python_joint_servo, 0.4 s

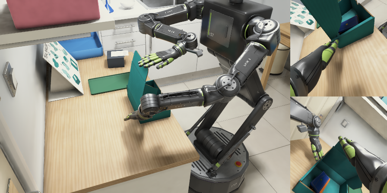R joints 81 15 -96 125 11 -104 98, 454 27 1017, 52 3 -85, 85 7 52, 30, tips 56 104 74, 26 146 95, 4 153 102, -18 145 97, -40 124 83. L joints 63 20 -57 46 85 -77 -72, 587 147 836, -1 11 -99, -5 99 11, 29, tips 56 -104 74, 26 -144 97, 4 -153 102, -17 -145 97, -40 -123 85. Torso joints 436. Base. Camera 919 864 1589, -35 -73 -59, -89 45 -3
right.servo_j([1.422, 0.262, -1.684, 2.182, 0.195, -1.822, 1.710])
right.gripper.move(0.030)
right.move_thumb(0.056, 0.104, 0.074)
right.move_index(0.026, 0.146, 0.095)
right.move_middle(0.004, 0.153, 0.102)
right.move_ring(-0.018, 0.145, 0.097)
right.move_little(-0.040, 0.124, 0.083)
left.servo_j([1.100, 0.344, -0.993, 0.798, 1.490, -1.345, -1.254])
left.gripper.move(0.029)
left.move_thumb(0.056, -0.104, 0.074)
left.move_index(0.026, -0.144, 0.097)
left.move_middle(0.004, -0.153, 0.102)
left.move_ring(-0.017, -0.145, 0.097)
left.move_little(-0.040, -0.123, 0.085)
torso.move(0.436)
base.move(0.000, 0.000, 0.000)

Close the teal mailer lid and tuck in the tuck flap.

right.servo_j([1.354, 0.235, -1.730, 2.209, 0.173, -1.868, 1.746])
right.gripper.move(0.029)
right.move_index(0.027, 0.143, 0.095)
right.move_little(-0.039, 0.121, 0.087)
left.servo_j([1.103, 0.337, -0.993, 0.782, 1.491, -1.346, -1.263])
left.move_little(-0.040, -0.122, 0.086)
